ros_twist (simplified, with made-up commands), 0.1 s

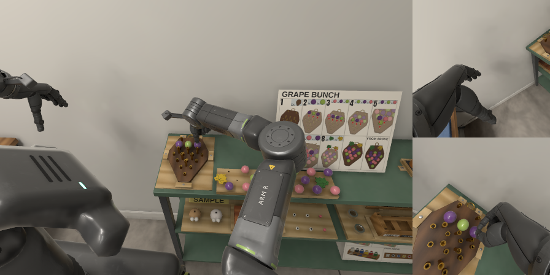R 615 -83 73, -10 -1 -99, 99 5 -10, 0, tips 16 41 122, 17 53 123, 6 43 73, -10 40 65, -22 39 59. L 466 333 290, 0 0 -100, -100 0 0, 96, tips 15 12 123, 21 -106 124, 4 -106 125, -13 -107 122, -28 -104 102. Base. Camera -26 -205 714, 71 10 -70, 11 -99 -2

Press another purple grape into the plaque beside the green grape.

right_twist: {linear: {x: -0.007, y: 0.001, z: -0.051}, angular: {x: 0.00, y: 0.00, z: 0.00}}
right_gripper: {position: 0.000}
right_thumb: {thumb_x: -0.010, thumb_y: -0.076, thumb_z: 0.039}
right_index: {index_x: -0.013, index_y: 0.076, index_z: 0.042}
right_middle: {middle_x: -0.002, middle_y: 0.000, middle_z: 0.025}
right_ring: {ring_x: 0.003, ring_y: 0.000, ring_z: 0.021}
right_little: {little_x: 0.004, little_y: -0.007, little_z: 0.021}
left_twist: {linear: {x: -0.005, y: 0.002, z: 0.002}, angular: {x: 0.00, y: 0.00, z: 0.00}}
left_gripper: {position: 0.096}
left_thumb: {thumb_x: 0.000, thumb_y: 0.000, thumb_z: 0.000}
left_index: {index_x: 0.000, index_y: 0.000, index_z: 0.000}
left_middle: {middle_x: 0.000, middle_y: 0.000, middle_z: 0.000}
left_ring: {ring_x: 0.000, ring_y: 0.000, ring_z: 0.000}
left_little: {little_x: 0.000, little_y: 0.000, little_z: 0.000}
cmd_vel: {linear: {x: 0.000, y: 0.000}, angular: {z: 0.00}}
